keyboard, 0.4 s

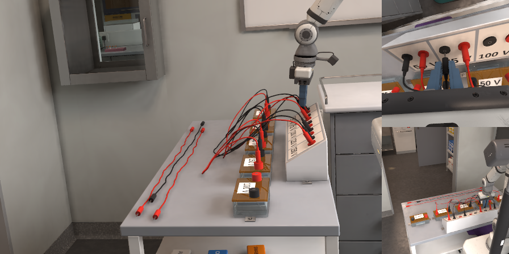R 328 370 1665, -6 99 11, -32 9 -94, 11. Camera 516, -2 25 97, 100 9 0

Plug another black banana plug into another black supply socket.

> d7 f13 s1 x11
